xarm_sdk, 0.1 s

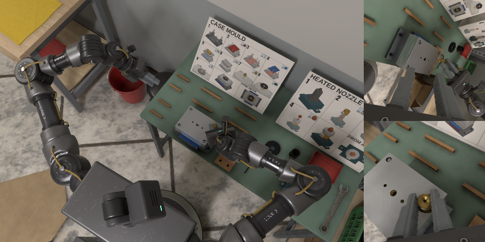R 524 -47 145, 50 50 -71, 71 -70 0, 18. L 520 238 276, 19 -68 -71, 19 -68 70, 28. Base. Camera 82 -179 1347, 30 20 -93, 51 -86 -2
right.set_servo_cartesian([524.1, -47.0, 145.2, 179.7, -44.9, 45.6])
right.set_gripper_position(142)
left.set_servo_cartesian([519.9, 237.6, 276.4, 135.2, 0.1, 15.3])
left.set_gripper_position(216)
base.move(0.0, 0.0, 0.0)

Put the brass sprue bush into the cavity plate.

right.set_servo_cartesian([512.5, 0.7, 145.1, 179.7, -44.9, 45.6])
right.set_gripper_position(0)
left.set_servo_cartesian([519.8, 237.4, 276.8, 135.2, 0.0, 15.3])
